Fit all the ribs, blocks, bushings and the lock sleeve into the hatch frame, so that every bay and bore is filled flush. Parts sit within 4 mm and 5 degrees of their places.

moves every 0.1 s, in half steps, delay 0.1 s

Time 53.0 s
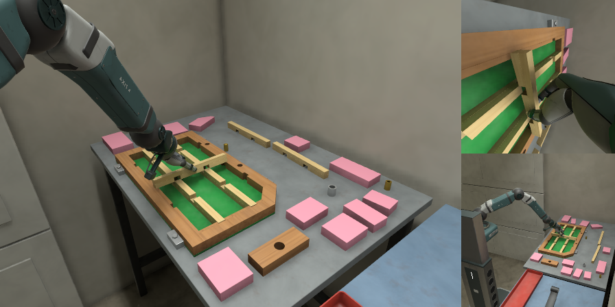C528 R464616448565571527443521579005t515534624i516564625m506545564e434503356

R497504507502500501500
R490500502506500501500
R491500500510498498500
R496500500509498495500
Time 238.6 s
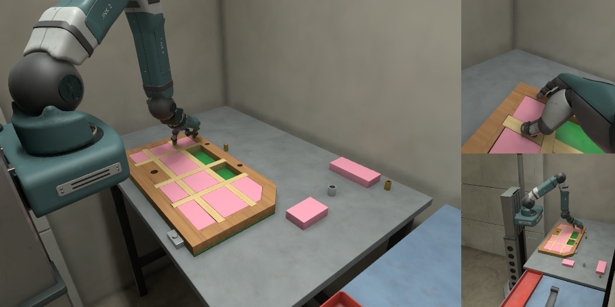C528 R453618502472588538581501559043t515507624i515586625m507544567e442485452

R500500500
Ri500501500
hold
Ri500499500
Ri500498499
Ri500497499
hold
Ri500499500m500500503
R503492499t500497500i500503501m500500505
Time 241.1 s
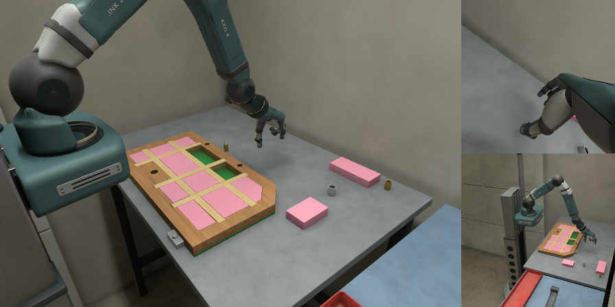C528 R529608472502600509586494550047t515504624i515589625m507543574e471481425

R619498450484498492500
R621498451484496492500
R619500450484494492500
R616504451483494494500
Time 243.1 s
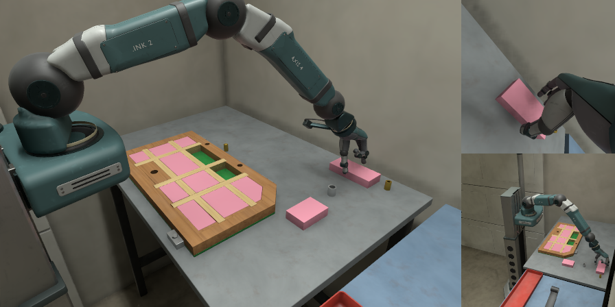C528 R584620449512598483582500558047t515504624i515589625m507543574e493510415

R498512499
R500504500
R500500500
hold
Rt500506500i500495500
hold
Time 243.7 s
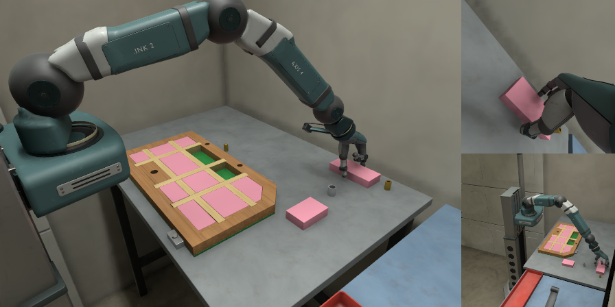C528 R584622449512598483582500558047t515504624i515589625m507543574e494512415

Rt500506500i500495500
Rt500505500i500495500
Rt500505500i500495500
Ri500495500
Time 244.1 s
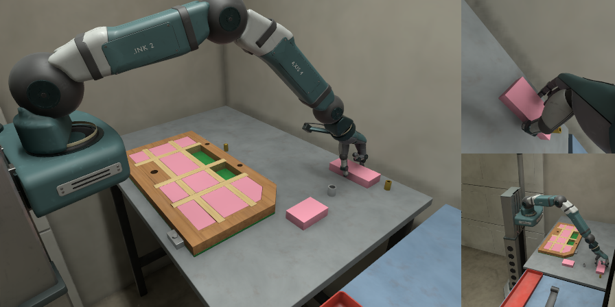C528 R584622449512598483582500558038t515510624i515583625m507543574e494512415

Rt500502500i501497500
Rt500504500i501495500m500500497
hold
Rt500506500i500494500m500500497
Rm500500497
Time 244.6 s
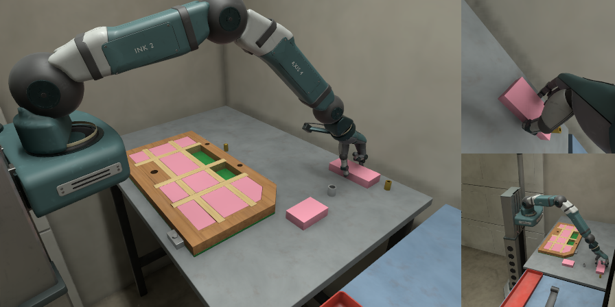C528 R584622449512598483582500558036t515511624i516581625m507544572e494512415

Rm500500497
Rm500500497
R500498500
R500490500t501506500m500501498
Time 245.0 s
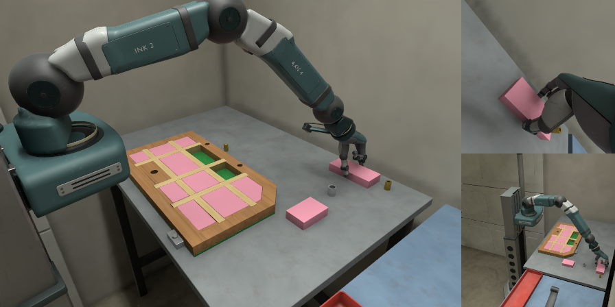C528 R584622449512598483582500558036t515512624i515581626m507544568e494512415

R498476499
R493450501
R483428503502502501500
R456420508505504504500
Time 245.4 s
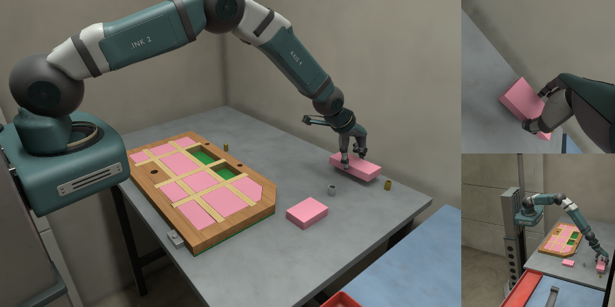C528 R583615449512598484582500558036t516512624i515581626m507545567e493508415

R429424515506504505500
R403446522509506509500
R384470524510506511500
R377490526510506511500
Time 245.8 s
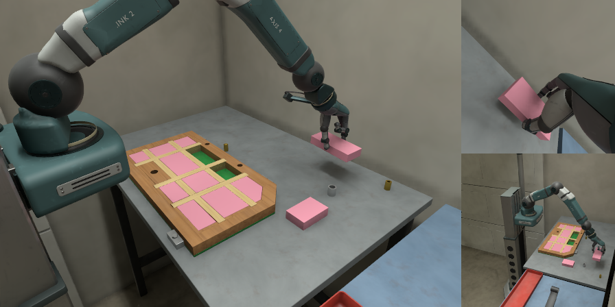C528 R566601453507599489584500554036t516512624i515581626m507545567e483489415

R377498526510506511500
R376500527510504511500
R375502529510504511500
R375502529509502513500
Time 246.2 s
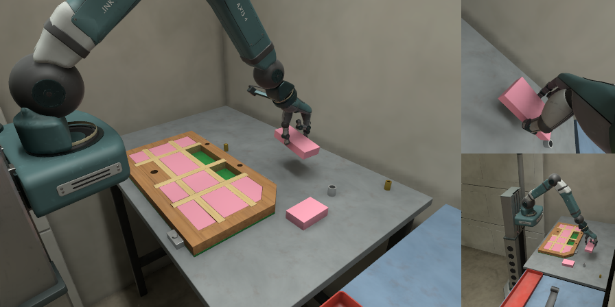C528 R539600459500600497586502552036t516512624i515581626m507545567e472477417

R375502529507502512500
R375502529507500512500
R374502531507498512500
R374500531507498512500
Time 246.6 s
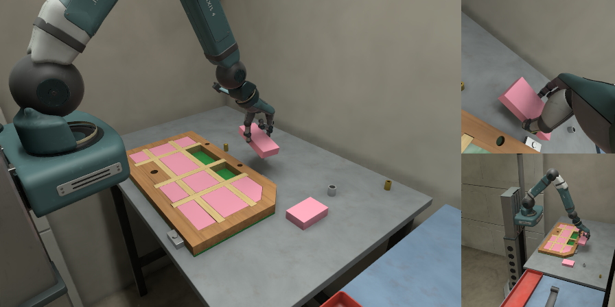C528 R512600464491600503586506551036t516512624i515581626m507545567e461469419

R375502529507496514500
R380504529505494513500
R386508530506494512500
R411520524504494511500
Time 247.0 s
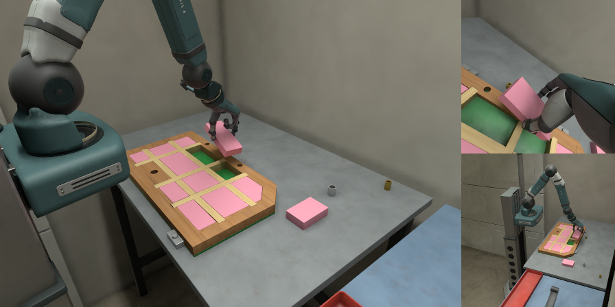C528 R486600470482598507583511554036t516512624i515581626m507545567e451465422

R439528517501496507500
R467522513
R486510507
R495502502500500500500
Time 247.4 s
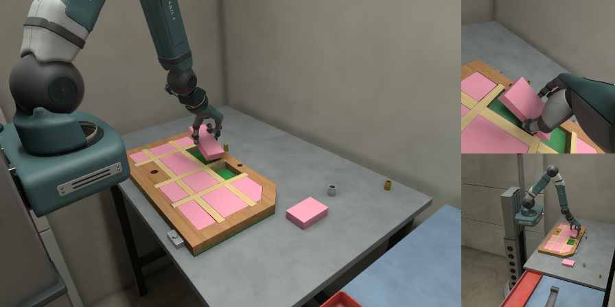C528 R475605473478597508581514557036t516512624i515581626m507545567e448467428

hold
R499500502500500500500
hold
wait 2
R499510502500498500500
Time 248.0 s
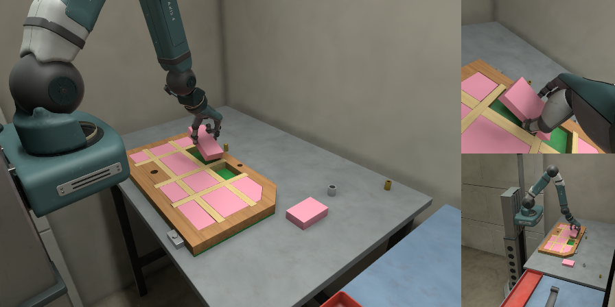C528 R474605473478597508581514557036t516512624i515581626m507545567e448467428

R498518504
R496520505500498500500
R495518506
R490522511502500501500
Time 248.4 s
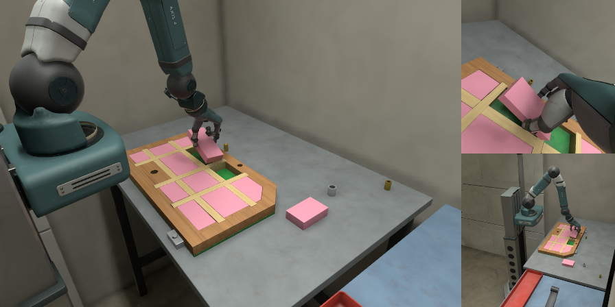C528 R474608474478597508581514558036t516512624i515581626m507545567e450469431

R488524512504500502500
R489522510
R492516507
R494510504
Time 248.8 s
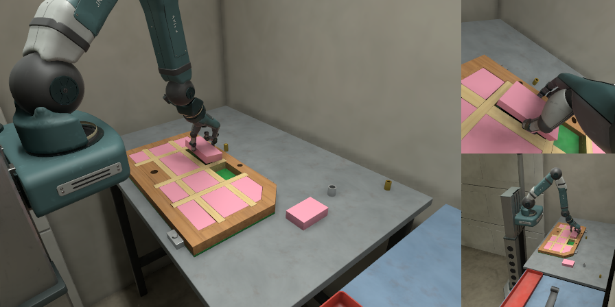C528 R472613476477597509580514558036t516512624i515581626m507545567e451473435

R496506503
R496506505502500501500
R495504506
R497502507
